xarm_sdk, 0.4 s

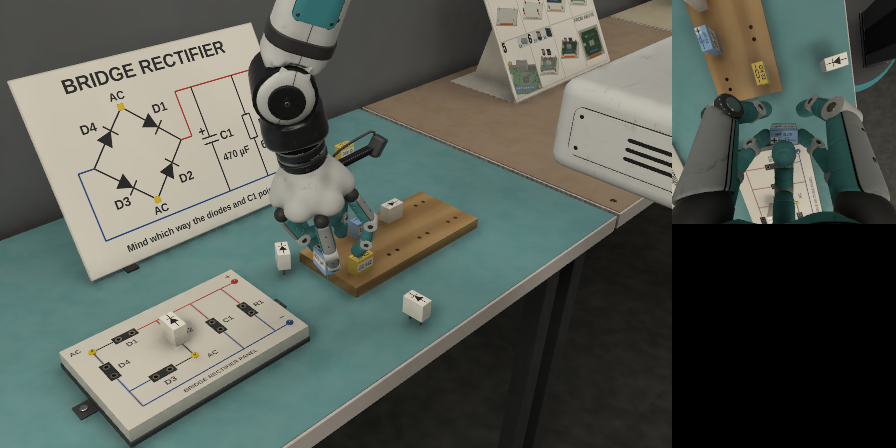R 456 213 106, 0 -26 -96, -38 89 -24, 38, tips 0 -37 146, 35 -11 147, 14 19 148, 12 -17 93, -23 -7 148. Camera -124 735 632, 62 -58 -53, -67 -74 1
arm.set_servo_cartesian([456.3, 212.6, 105.8, -165.9, -6.0, -158.3])
arm.set_gripper_position(204)
arm.move_thumb(0.0, -36.7, 146.3)
arm.move_index(35.0, -11.3, 147.0)
arm.move_middle(13.6, 19.0, 148.2)
arm.move_ring(12.3, -17.0, 93.0)
arm.move_little(-22.9, -6.8, 148.5)

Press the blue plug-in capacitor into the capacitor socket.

arm.set_servo_cartesian([494.9, 321.6, 102.8, -167.0, -6.9, -147.2])
arm.set_gripper_position(125)
arm.move_thumb(0.0, -36.0, 146.4)
arm.move_index(35.6, -11.1, 147.0)
arm.move_middle(2.3, 9.9, 141.9)
arm.move_ring(12.4, -17.1, 93.0)
arm.move_little(-11.0, 0.6, 142.4)
